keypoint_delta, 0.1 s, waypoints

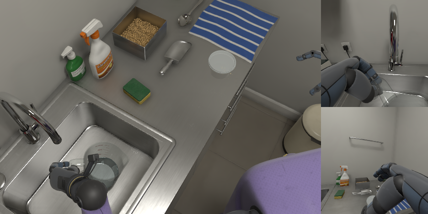R 424 758 535, -75 66 6, -29 -41 86, 83, tips 17 -11 104, 26 92 107, 7 92 107. L -266 898 305, -5 84 54, 100 7 -2, 2, tips 17 -27 105, 26 -44 106, 7 -45 106. Camera 1998, 0 87 49, 100 0 0

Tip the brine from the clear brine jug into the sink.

R500500500501501500501500500 L482498470467499498477498492t505462478i500524483m500514492
